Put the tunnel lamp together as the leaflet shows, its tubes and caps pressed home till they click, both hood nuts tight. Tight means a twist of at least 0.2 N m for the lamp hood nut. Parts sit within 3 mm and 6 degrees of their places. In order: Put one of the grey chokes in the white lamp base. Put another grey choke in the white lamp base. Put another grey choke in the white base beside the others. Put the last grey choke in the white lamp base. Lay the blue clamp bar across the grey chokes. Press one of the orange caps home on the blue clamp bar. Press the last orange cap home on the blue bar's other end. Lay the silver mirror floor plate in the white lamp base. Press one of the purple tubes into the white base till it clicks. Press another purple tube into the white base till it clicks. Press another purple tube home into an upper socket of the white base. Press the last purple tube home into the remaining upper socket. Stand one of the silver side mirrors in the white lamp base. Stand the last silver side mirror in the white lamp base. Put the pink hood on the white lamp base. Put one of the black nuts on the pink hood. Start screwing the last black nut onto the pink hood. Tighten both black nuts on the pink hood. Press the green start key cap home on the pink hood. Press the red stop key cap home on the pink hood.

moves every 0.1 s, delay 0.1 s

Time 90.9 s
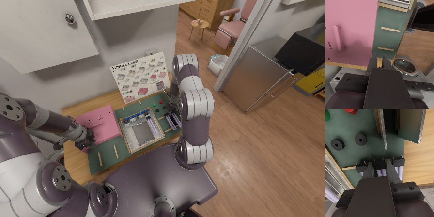C558 R520699366500600500589500545039e521577343 L407667295500600499545499411018e423546270

R500499499500500500461
hold
hold
hold
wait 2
R500489499
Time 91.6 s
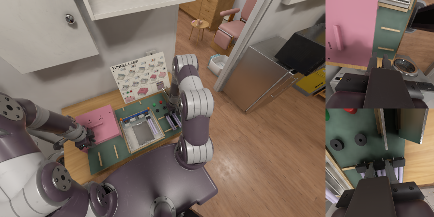C558 R519700366500600500589500545031e521577343 L407667295500600499545499411018e423546270

R498480498
R488478493
R476481486
R464484481
R457487478
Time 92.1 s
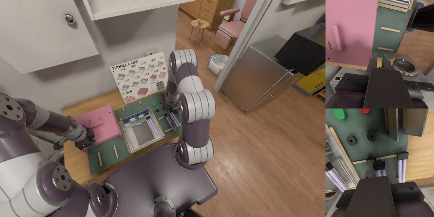C558 R512691362501600500589499545031e518570338 L407667295500600499545499411018e423546270

R454488476
R454489475
R454491475
R454494475
R453497475
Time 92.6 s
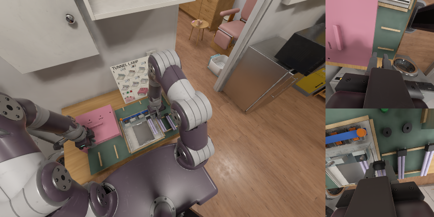C558 R489685350501600500589499545031e502564328 L407667295500600499545499411018e423546271

R453499475
R454503475
R454506475
R454509475500499501500
R455511476
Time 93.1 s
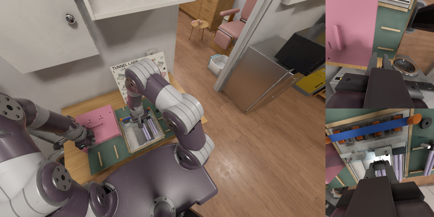C558 R466686338501600500589499545031e486566318 L407667295500600499545499411018e423546271

R460511480
R467510484
R479508493
R490506501
R497504503
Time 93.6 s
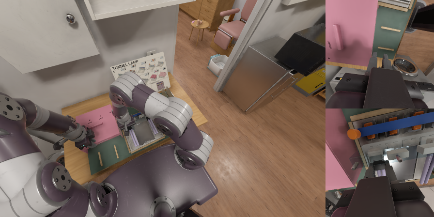C558 R447692330501600500589499546031e475574312 L407667296500600499545499411018e424546271

hold
R501499500
hold
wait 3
R502499500
hold
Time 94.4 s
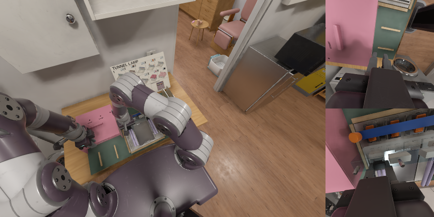C558 R446693331500600500589500546031e474575312 L407667295500600499545499411018e424546271

hold
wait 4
R499500501
R498500501500501500500
R498500502
R499499502
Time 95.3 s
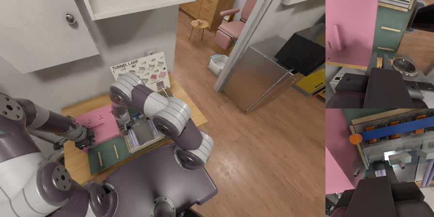C558 R446693331501600500589499545031e474575313 L407667295500600499545499411018e424546271

R499499503
R499499503
R500499502
hold
hold
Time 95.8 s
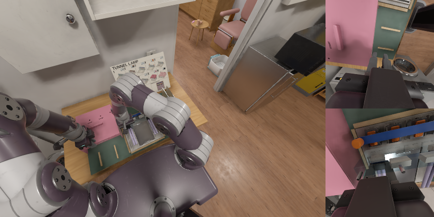C558 R445693333500600500589499545031e473576313 L407667295500600499545499411018e424546271

hold
R500499500
R499499502
R498499504
R498499505
R498499506
R496499508
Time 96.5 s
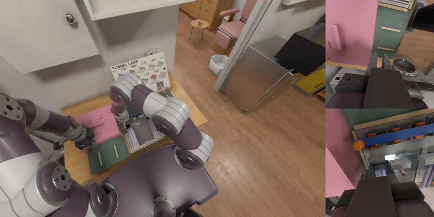C558 R444693334501600500589499545031e473577314 L407667296500600499545499411018e423546271

R496500509
R495500511
R494500513
R500500502500500500500
R500500502501500501500
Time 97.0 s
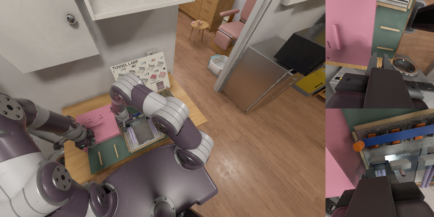C558 R443693336502600499589499545031e472578317 L407667296500600499545499411018e423546273

hold
hold
hold
hold
R500499501501500501500
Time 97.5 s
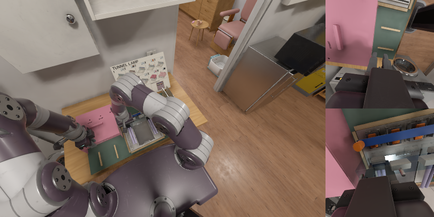C558 R444693335501600499589499545031e473577315 L407667296500600499545499411018e423546271

R501499500
R501499499
hold
hold
hold
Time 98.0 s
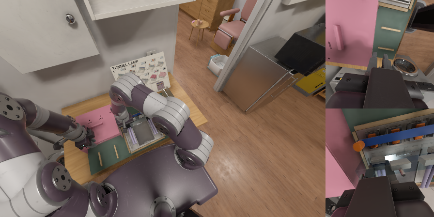C558 R444693334501600499589499545031e473577314 L407667295500600499545499411018e424546271

hold
R502499499501500501510
R502499499501500501508
hold
hold
hold
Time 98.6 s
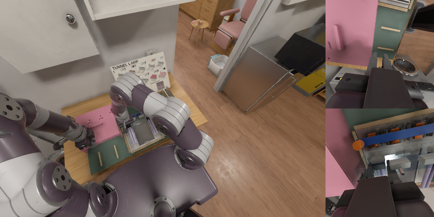C558 R444693334500600500589500545039e474576314 L407667295500600499545499411018e424546271

hold
R502488498
R503475495
R506463496
R511459500
R524470509499500500500
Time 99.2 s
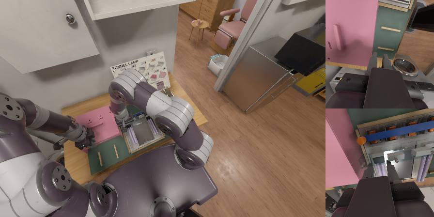C558 R446684333500600501589500545039e477569311 L407667295500600499545499411018e424546271

R537486516
R546500520
R550509522
R552514522
R552515522
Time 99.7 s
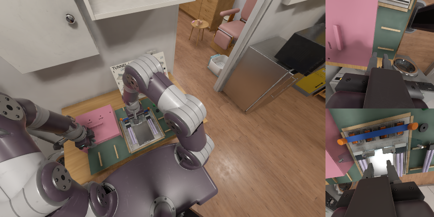C558 R464678341499600499589501545039e489561316 L407667295500600499545499411018e423546271

R551516521
R551516521
R551516521
R551516521
R547515519
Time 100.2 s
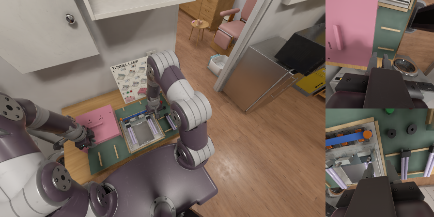C558 R490686352499600499589501545039e503565329 L407667295500600499545499411018e423546271

R542513517
R530509512
R519506506
R509503502
R503500500
